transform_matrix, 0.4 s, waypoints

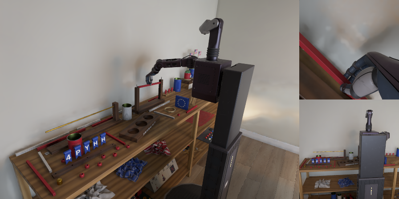R 646 -186 217, -10 4 -99, 99 8 -9, 8, tips 13 29 104, 17 50 105, 3 49 105, -11 49 102, -24 46 92. Base. Camera -362 1042 701, 59 -72 -37, -77 -64 3
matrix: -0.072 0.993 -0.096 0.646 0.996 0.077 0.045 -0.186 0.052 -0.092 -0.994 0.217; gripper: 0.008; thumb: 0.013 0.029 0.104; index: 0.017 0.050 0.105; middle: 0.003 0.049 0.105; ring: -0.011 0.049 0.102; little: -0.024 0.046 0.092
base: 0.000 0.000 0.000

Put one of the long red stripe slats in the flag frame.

matrix: -0.073 0.993 -0.096 0.647 0.997 0.075 0.017 -0.186 0.024 -0.095 -0.995 0.206; gripper: 0.000; thumb: 0.014 0.035 0.102; index: 0.018 0.046 0.103; middle: 0.003 0.047 0.105; ring: -0.011 0.049 0.101; little: -0.023 0.046 0.092
